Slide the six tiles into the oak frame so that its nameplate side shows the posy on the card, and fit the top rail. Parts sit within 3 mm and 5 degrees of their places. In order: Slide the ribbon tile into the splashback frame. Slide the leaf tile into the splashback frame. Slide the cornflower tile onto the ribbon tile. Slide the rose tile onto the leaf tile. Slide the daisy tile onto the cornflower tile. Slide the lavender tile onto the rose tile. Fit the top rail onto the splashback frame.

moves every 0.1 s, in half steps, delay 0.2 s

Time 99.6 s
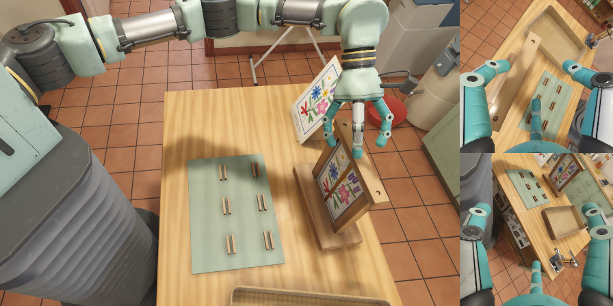C558 R425606225559555559572497430142t500418647i571541647m429541647e339621181 L569615329511574434464441428090t500553647i546473647m454474647e500587395

L399464504
L403472503
L416478503
L434484503
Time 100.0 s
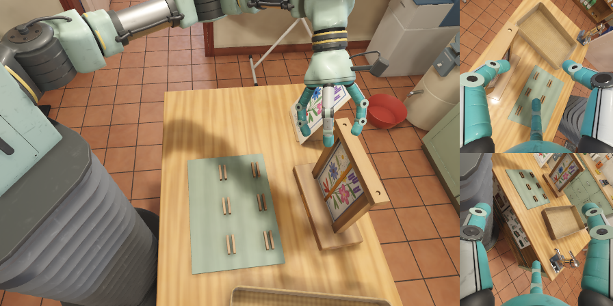C558 R425606225559555559572497430142t500418647i571541647m429541647e339621181 L552608330511574434464441428090t500553647i546473647m454474647e493586408

L453490503
L473494502
hold
hold
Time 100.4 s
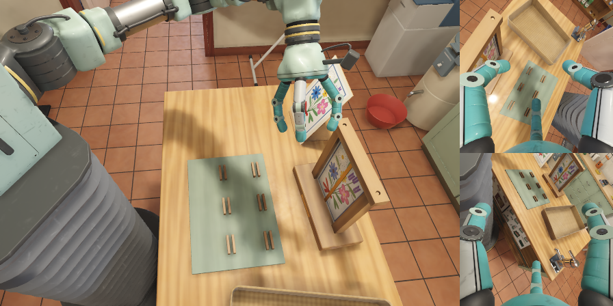C558 R425606225559555559572497430142t500418647i571541647m429541647e339621181 L541605330511574434464441428090t500553647i546473647m454474647e488586415

hold
hold
hold
hold
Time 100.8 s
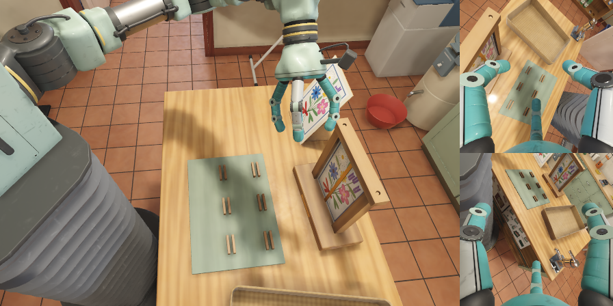C558 R425606225559555559572497430142t500418647i571541647m429541647e339621181 L541605330511574434464441428090t500553647i546473647m454474647e487586416

hold
hold
hold
hold
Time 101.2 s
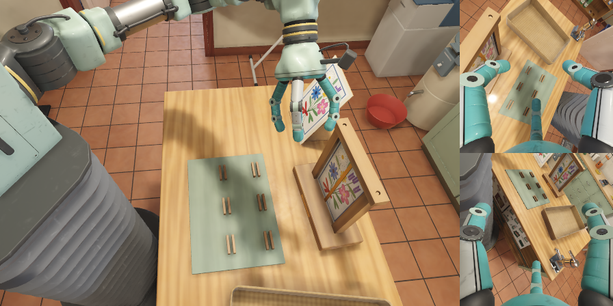C558 R425606225559555559572497430142t500418647i571541647m429541647e339621181 L540605330511574434464441428090t500553647i546473647m454474647e487586416

hold
hold
hold
hold
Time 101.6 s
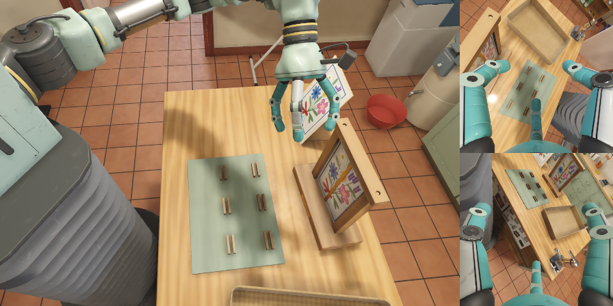C558 R425606225559555559572497430142t500418647i571541647m429541647e339621181 L541605330511574434464441428090t500553647i546473647m454474647e487586416

done
